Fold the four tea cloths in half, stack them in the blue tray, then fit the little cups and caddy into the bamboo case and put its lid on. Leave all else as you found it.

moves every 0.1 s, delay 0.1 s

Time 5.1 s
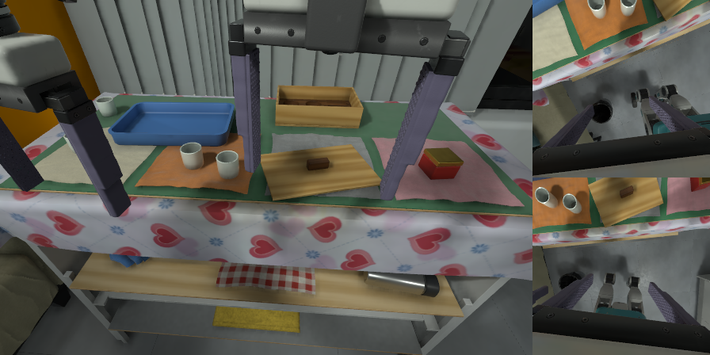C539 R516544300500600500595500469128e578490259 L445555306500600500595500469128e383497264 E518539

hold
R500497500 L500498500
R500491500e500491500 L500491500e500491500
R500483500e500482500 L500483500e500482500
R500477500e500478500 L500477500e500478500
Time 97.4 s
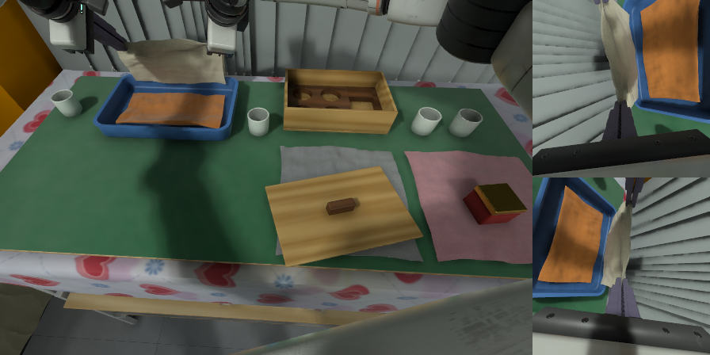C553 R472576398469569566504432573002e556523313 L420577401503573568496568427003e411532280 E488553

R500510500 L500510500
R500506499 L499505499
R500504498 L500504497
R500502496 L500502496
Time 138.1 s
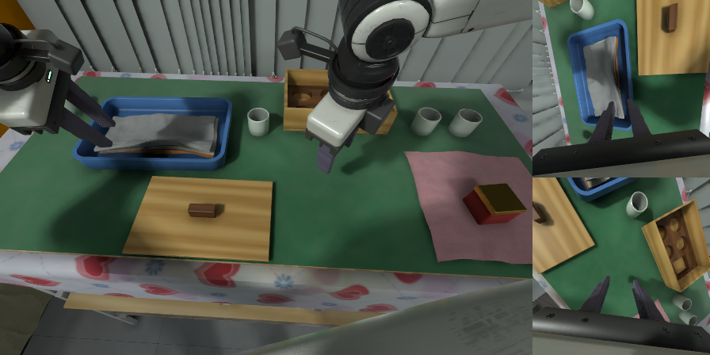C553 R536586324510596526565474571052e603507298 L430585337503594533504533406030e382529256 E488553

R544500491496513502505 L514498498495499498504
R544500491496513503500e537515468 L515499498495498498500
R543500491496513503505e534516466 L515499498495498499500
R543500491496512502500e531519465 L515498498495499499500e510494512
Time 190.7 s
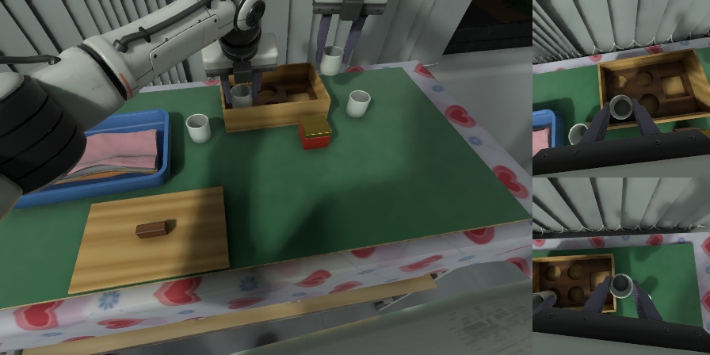C553 R542581395501596527600500497049e577513311 L489595377493590543599500517049e449539288 E488553

L500506500
L500505500
L501505500
L500505500
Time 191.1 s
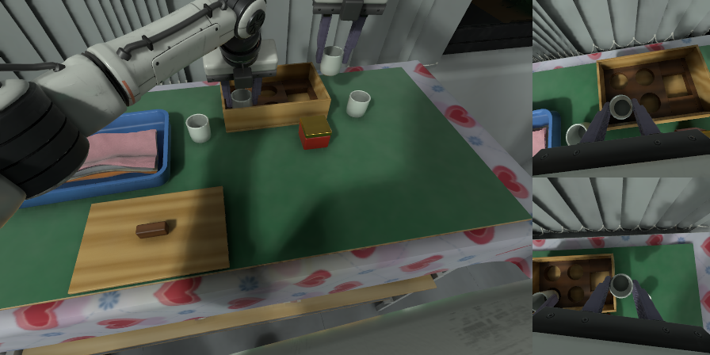C553 R542581395501596527600500497049e577513311 L489597377493590543599500517049e449540288 E488553

L500505500
L500506500
L500500500500500500500
hold
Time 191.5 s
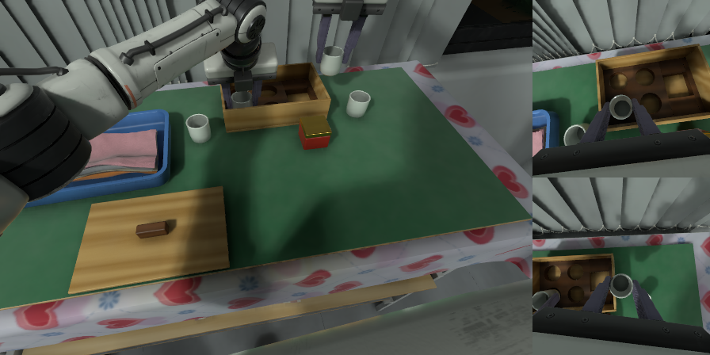C553 R542581395501596527600500497049e577513311 L489599378493590544599500517049e449541288 E488553

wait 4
L500500499
L501501499
L501502499
L501504499
L501505499
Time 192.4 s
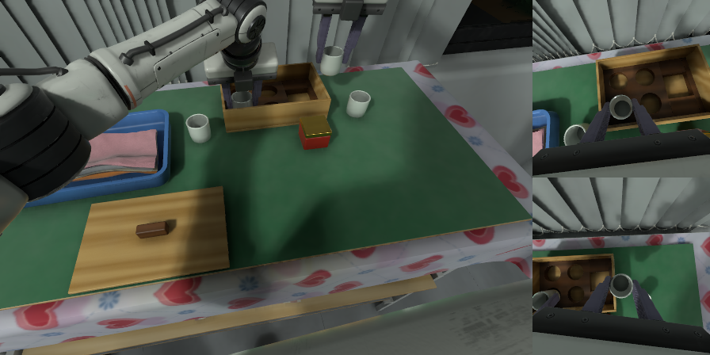C553 R542581395501596527600500497049e577513311 L489598377493590544599500517049e449541288 E488553

L501506499
L500500499
hold
hold
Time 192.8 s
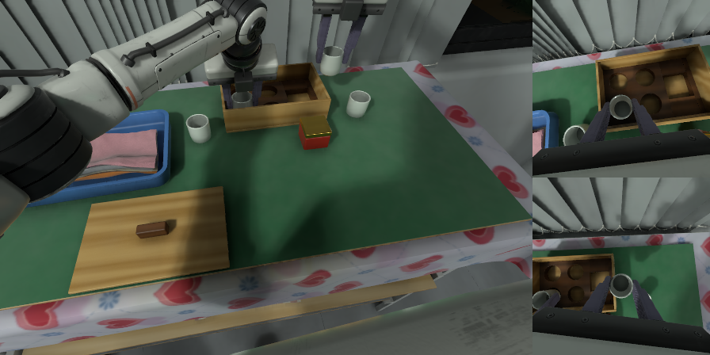C553 R542581395501596527600500497049e577513311 L489599377493590544599500517049e449541288 E488553

hold
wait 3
L501500500
L501501501
L501502501
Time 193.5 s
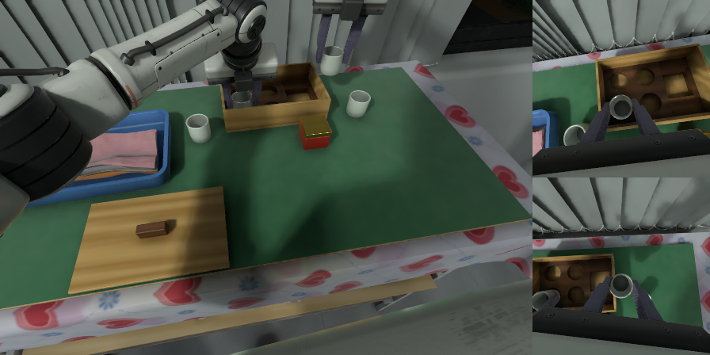C553 R542581395501596527600500497049e577513311 L489599378492590543599500517049e450541288 E488553

L500503500
L500505500
L500506500
L501507499
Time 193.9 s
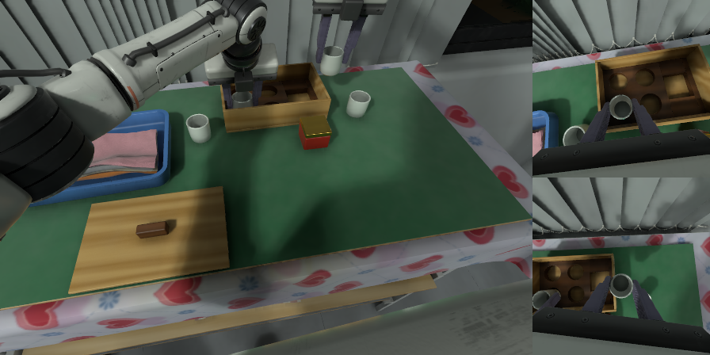C553 R542581395501596527600500497049e577513311 L489599378493590544599500517049e450541288 E488553

L501508498
L501499499
L501498498
hold
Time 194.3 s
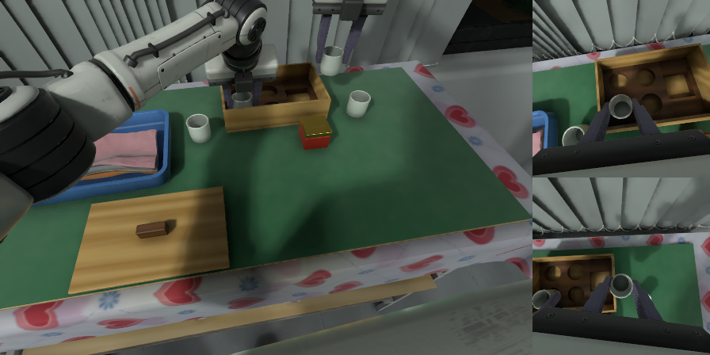C553 R542581395501596527600500497049e577513311 L489599378493590543599500517049e450541288 E488553

hold
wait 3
L499499500
L499499501
L499499503
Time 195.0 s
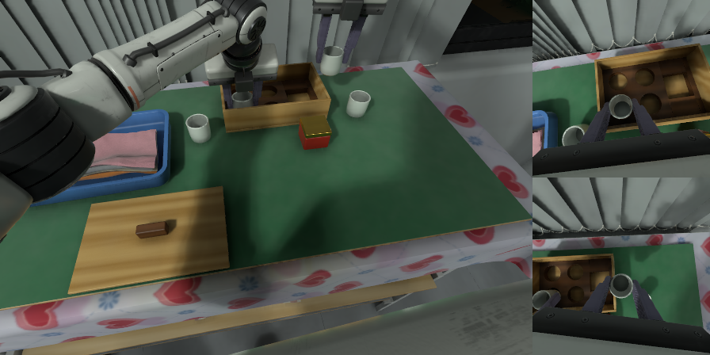C553 R542581395501596527600500497049e577513311 L489599378493590543599500517049e450541288 E488553

hold
hold
L501500500
L500501500
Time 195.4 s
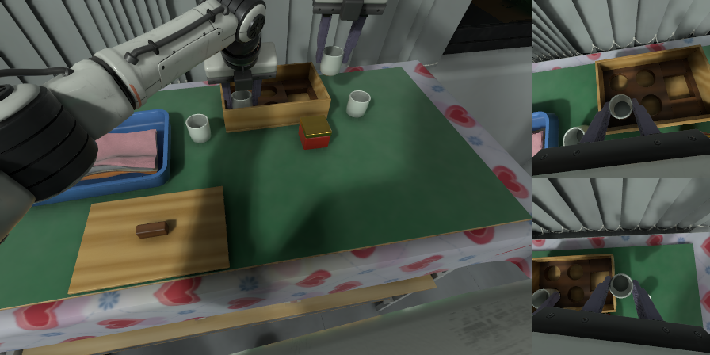C553 R542581395501596527600500497049e577513311 L489599378493590543599500517049e451541288 E488553

L500502500
L500502500
L500502500
hold
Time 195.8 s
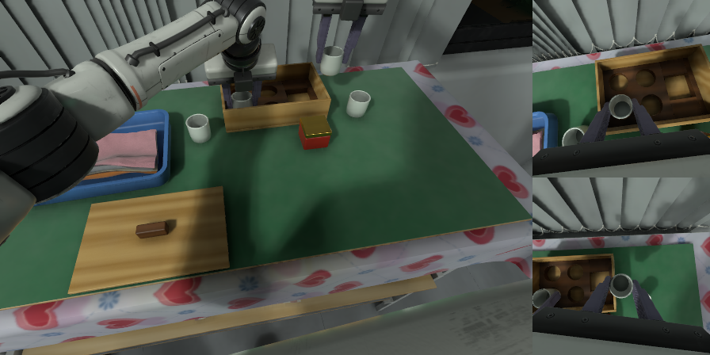C553 R542581395501596527600500497049e577513311 L489600379493590543599500517049e451541288 E488553

L500501500
L500502500
L500502500
L500501500
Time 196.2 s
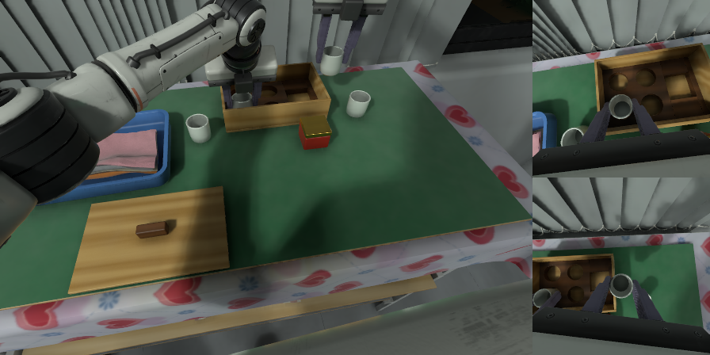C553 R542581395501596527600500497049e577513311 L489601379493590543599500517049e451542288 E488553

L500501500
L500502500
hold
hold
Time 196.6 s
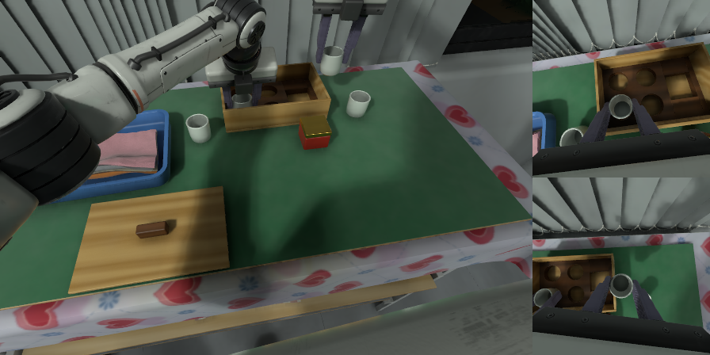C553 R542581395501596527600500497049e577513311 L489601379493590543599500517049e451542288 E488553

L500502500499500500510
L501502500499500500507
hold
hold
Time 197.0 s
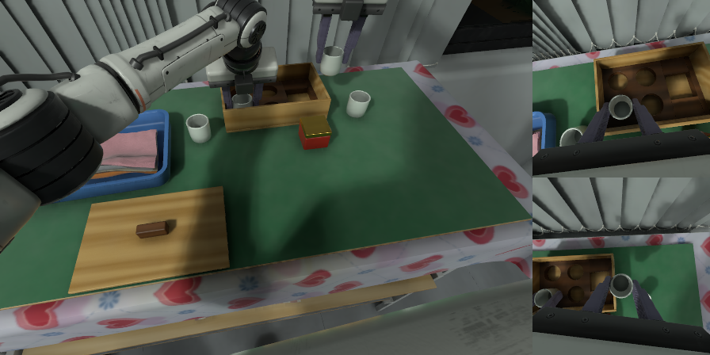C553 R542581395501596527600500497049e577513311 L489601379493590543599500517059e451542288 E488553

hold
hold
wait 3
L500498500
L500496500
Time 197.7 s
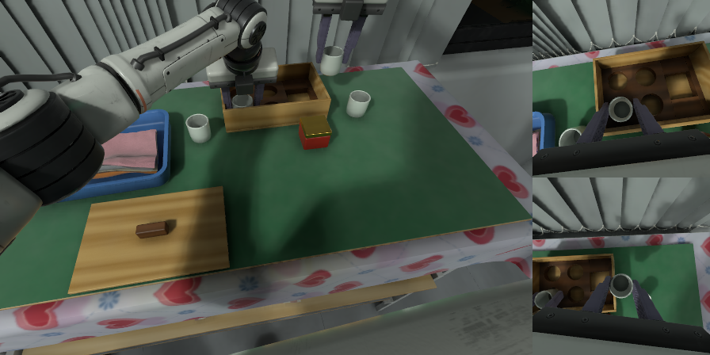C553 R542581395501596527600500497049e577513311 L489602379493590543599500517056e452542288 E488553

L500492499
L500488498
L500483498
L501480498
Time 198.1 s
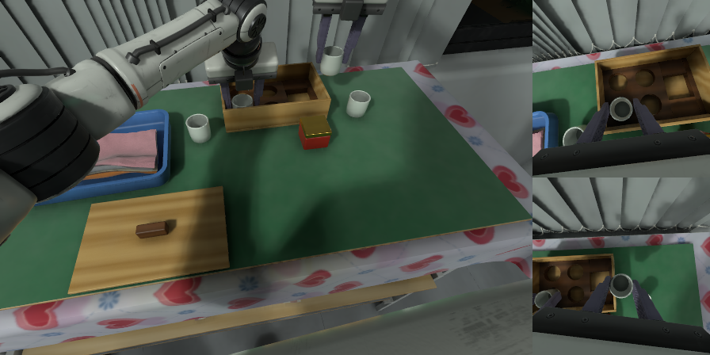C553 R542581395501596527600500497049e577513311 L489598378493590543599500517056e451541288 E488553

L500475497
L499472495
L491474489499500500500
L481479482498500500504
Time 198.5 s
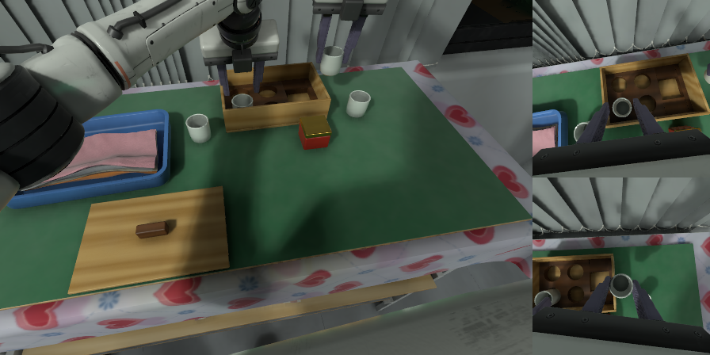C553 R542581395501596527600500497049e577513311 L489587377493590543599500517056e449536288 E488553

L472486476498500499500e456497498
L468492472497500499506
L466495470496500500500
L466495470496500500508
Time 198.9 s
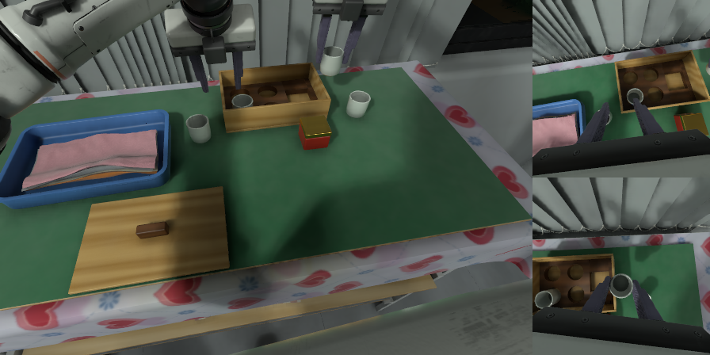C553 R542581395501596527600500497049e577513311 L478580367493591541599500517056e431535287 E488553

L466495470496500499500
L466495470496500499500
L466495470496500500500
L467495470496500500504e466498482
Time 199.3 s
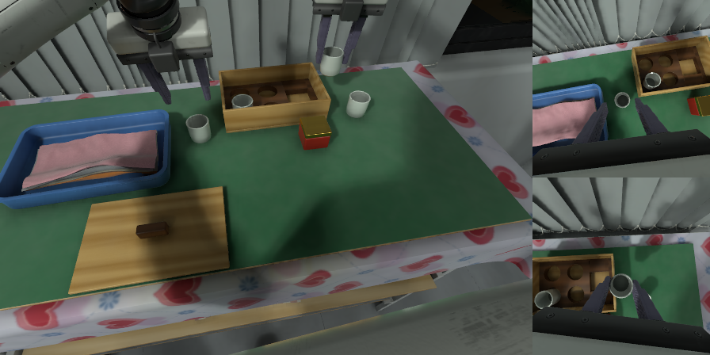C553 R542581395501596527600500497049e577513311 L462577352494593536599499517064e410537280 E488553

L467495470496500500500
L466494470496500500500
L467494470496500499500
L467495470496500499505
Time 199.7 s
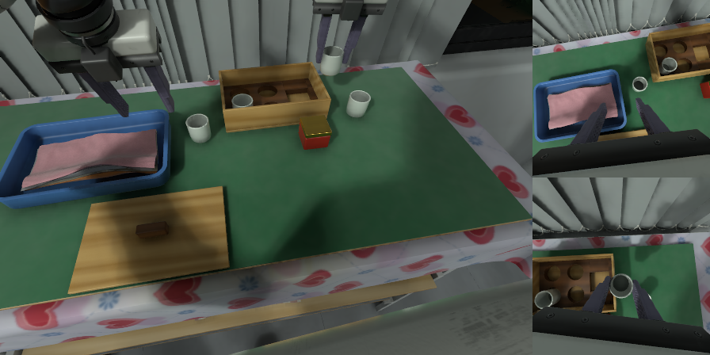C553 R542581395501596527600500497049e577513311 L449575341495594533599500516068e399537273 E488553

Re500500500 L466495470496500500500e472490473
L466494471496499500500e472485471
L467493471496499499500
L467494471496500499504
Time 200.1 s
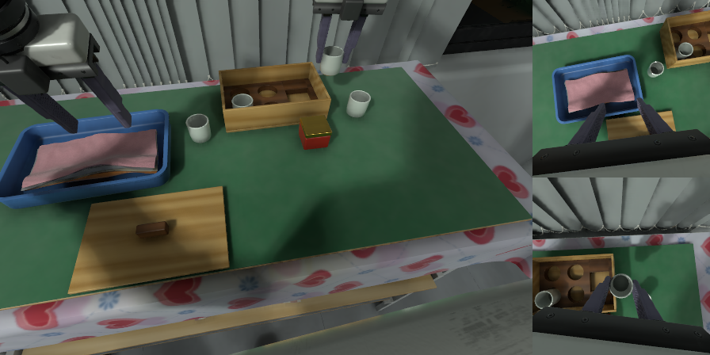C553 R542581395501596527600500497049e577513311 L434572328495596528599500517073e386534261 E488553

L467494471496500500500
L467494471496500500500
L469494472497500500500
L472494475497500500503
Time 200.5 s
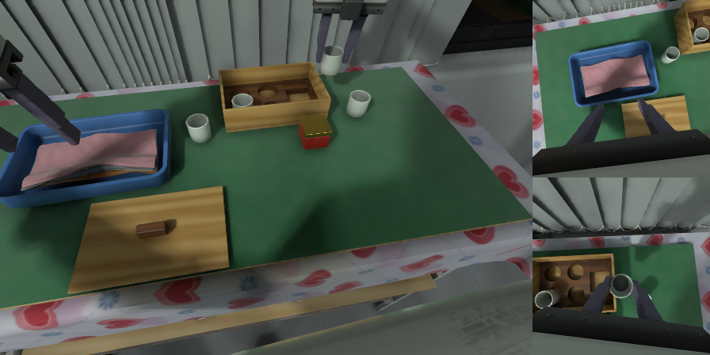C553 R542581395501596527600500497049e577513311 L417569313496597523599500517077e375533243 E488553

L477496479497500500500
L481497484498500500500
L487498489498500500500
L493498494
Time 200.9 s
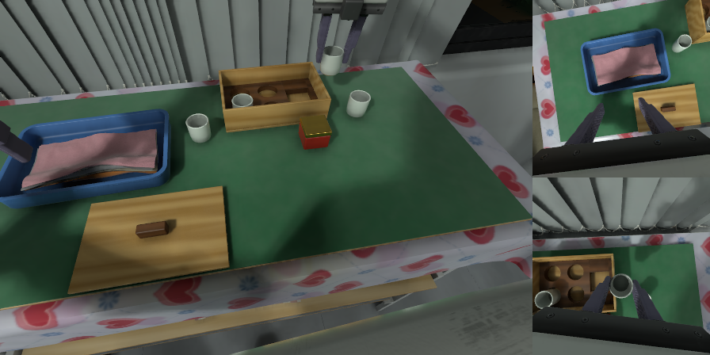C553 R542581395501596527600500497049e577513311 L409567305497598520599500517080e372533236 E488553

L497499497
hold
hold
hold
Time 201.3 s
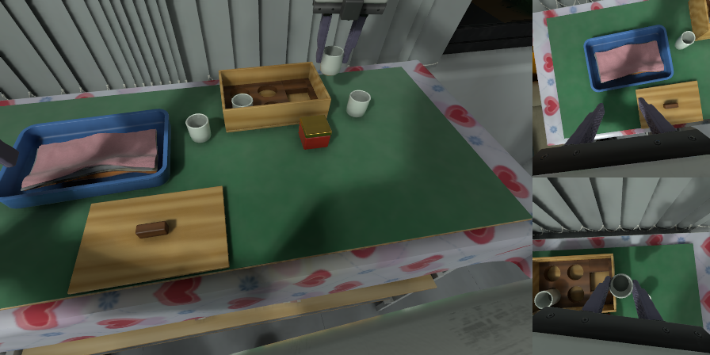C553 R542581395501596527600500497049e577513311 L407566303497598519599500517080e372533234 E488553

B500500504
B500500517
B500500535
R497499500 L498500499 B500500550
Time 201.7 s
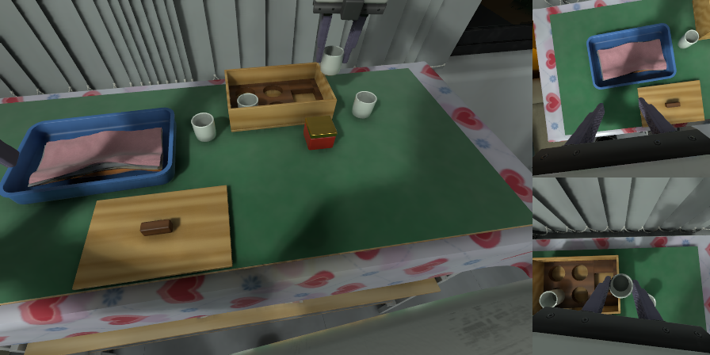C553 R542581395500596527600500497049e578513310 L406566303496598519599500517080e372533236 E488553

B500500555
B500500550
B500500536
R502500500 B500500517
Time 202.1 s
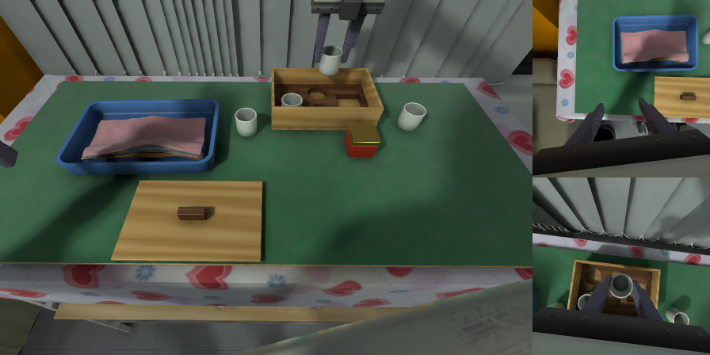C553 R541581395501596527600500497049e578513310 L406566303497598519599500517080e372533236 E488553

R503500500 L501500501
hold
hold
L500500500
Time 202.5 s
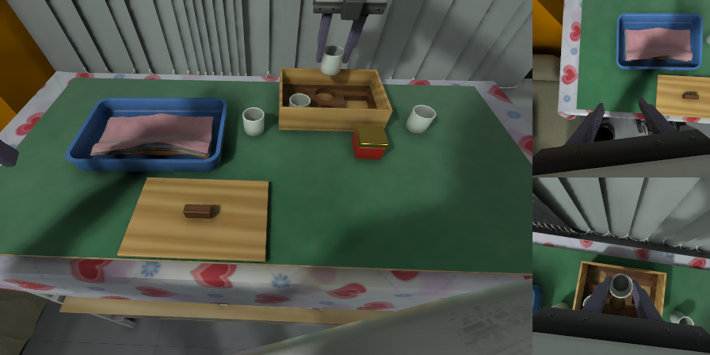C553 R542581395501596527600500497049e577513311 L406566303497598519599500517080e371533234 E488553

hold
hold
hold
R500501500500500500492
R500503500
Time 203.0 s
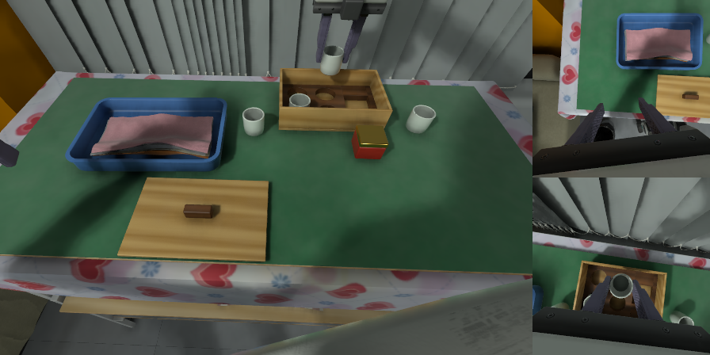C553 R542581395501596527600500497049e577513311 L407566304497598519599500517080e372533234 E488553

R501505500
R501505500
R501505499
R501505499
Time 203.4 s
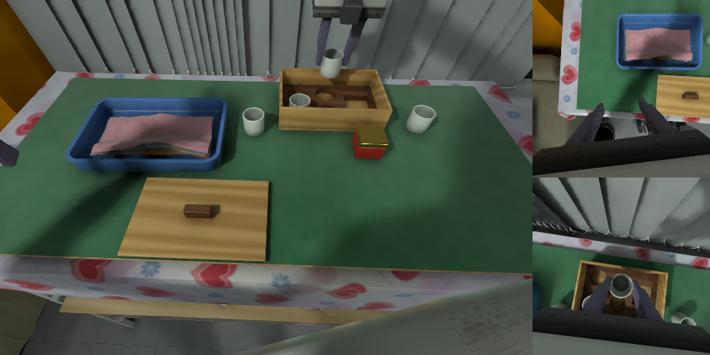C553 R542583395501596527600500497049e577514311 L407566304497598519599500517080e372533234 E488553

R501505500
R501506500
R500506500
R500506500
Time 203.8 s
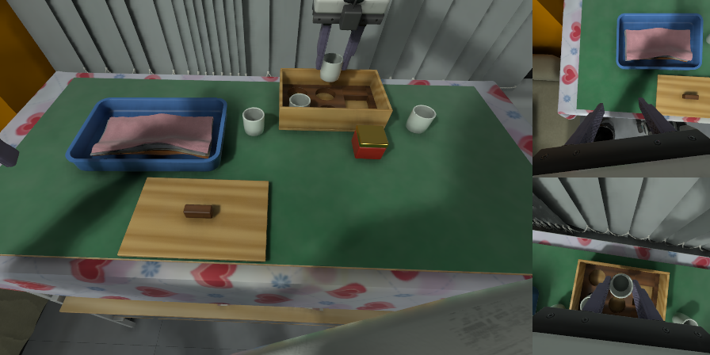C553 R542586395501596527600500497049e578515311 L407566304497598519599500517080e372533234 E488553

R500505500
R500505500
R500505500
R500505500
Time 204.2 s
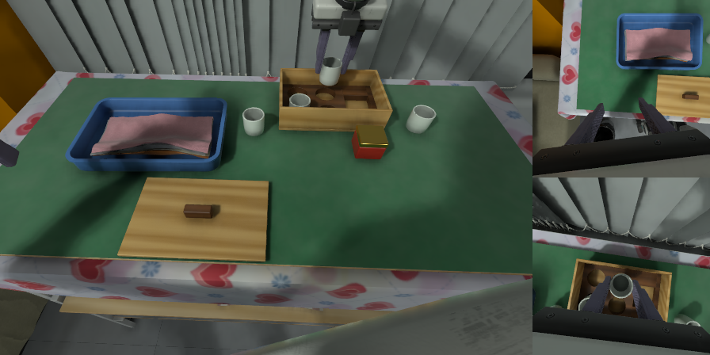C553 R542588395501596527600500497049e578516311 L407566304497598519599500517080e372533234 E488553

R500505500
R500506500
R500506500
R500506500
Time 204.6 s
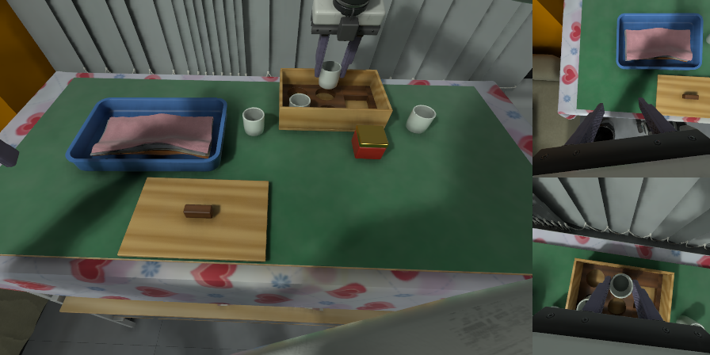C553 R542591395501596527600500497049e578518311 L407566304497598519599500517080e372533234 E488553

R500505500
R500505500
R500505500
R500505500
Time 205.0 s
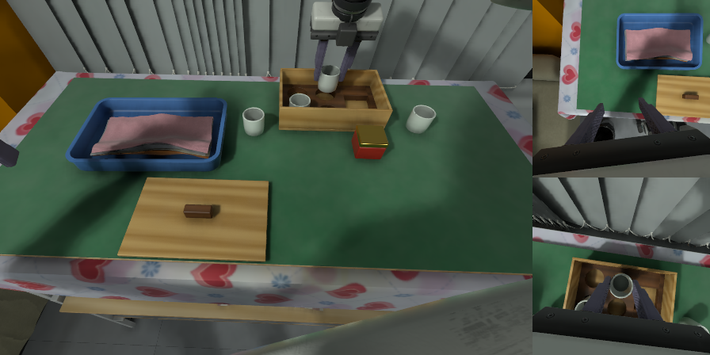C553 R542593395501596527600500497049e578519312 L407566304497598519599500517080e372533234 E488553

R500505500
R500506500
R500506500
R500505500
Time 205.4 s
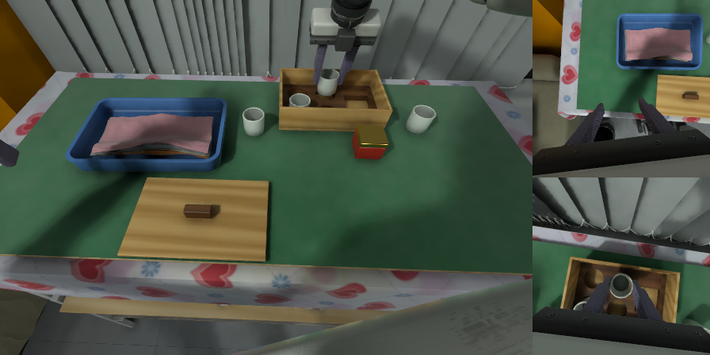C553 R542596395501596527600500497049e578520312 L407566304497598519599500517080e372533234 E488553

R500505500
R500505500
R500505500
R500505500
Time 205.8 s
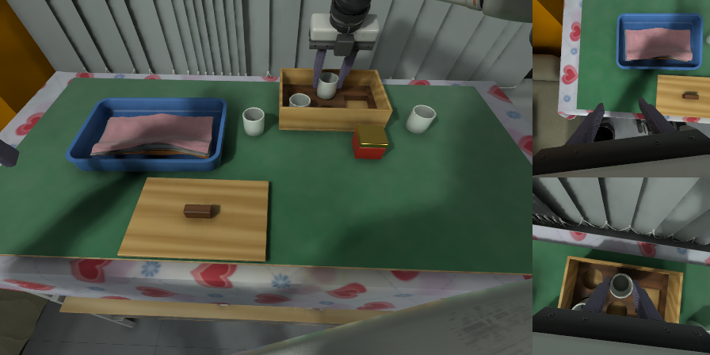C553 R542598395501596527600500497049e578521312 L407566304497598519599500517080e372533234 E488553

R500506500
R500506500
R500505500
R500503500
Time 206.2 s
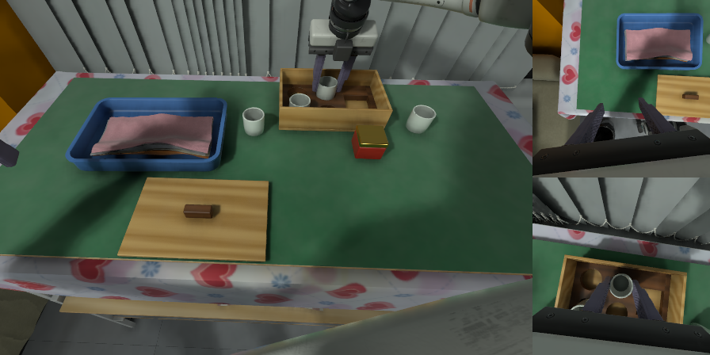C553 R542601395501596527600500497049e578523312 L407566304497598519599500517080e372533234 E488553

R500502500e499499500
Re499497499
R500503500
hold
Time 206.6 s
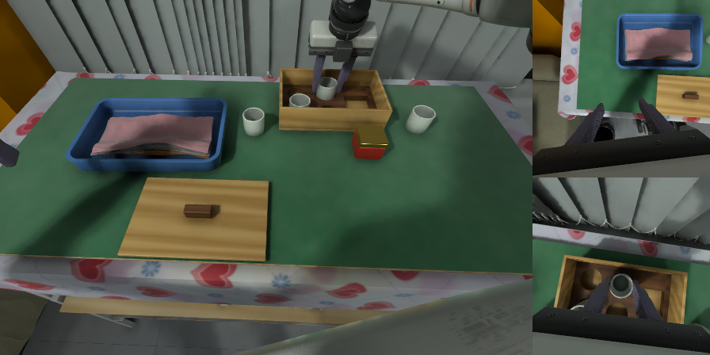C553 R542601395500596527600500497049e578522312 L407566304497598519599500517080e372533234 E488553

R500500500
hold
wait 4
R500500500500500500510
R500500500500500500509
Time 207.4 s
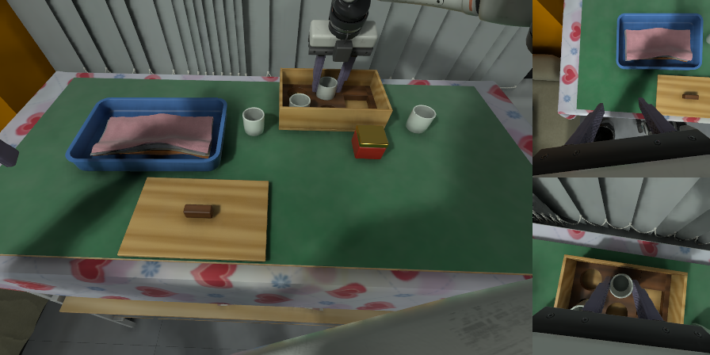C553 R542601395501596527600500497049e578522312 L407566304497598519599500517080e372533234 E488553

hold
hold
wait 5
R500497500
R500493500
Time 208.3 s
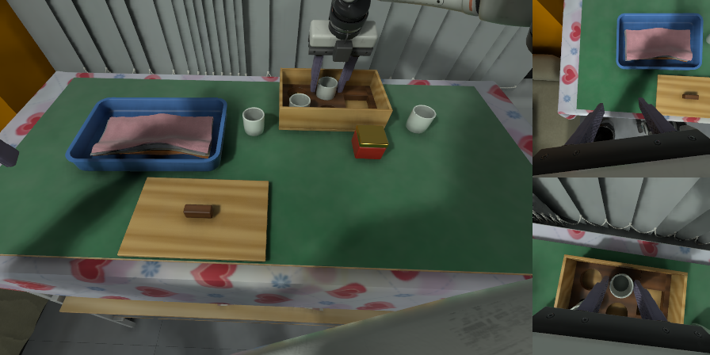C553 R542601395501596527600500497058e578522312 L407566304497598519599500517080e372533234 E488553

R500487500
R500482499
R500475500
R497472498
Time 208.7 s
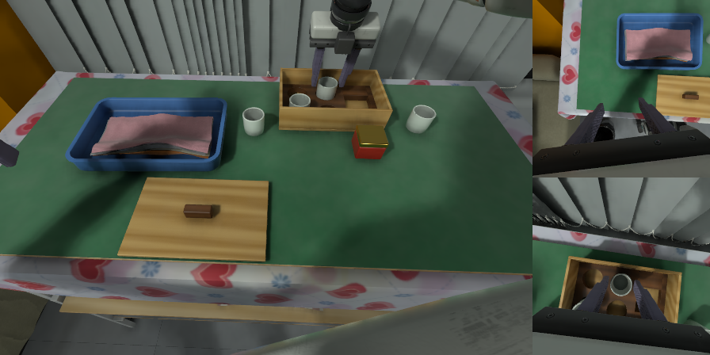C553 R542595395501596527600500497058e578520312 L407566304497598519599500517080e372533234 E488553

R488476493
R480483487500500500503
R473491483e495487498
R470498481500500500504e492489499
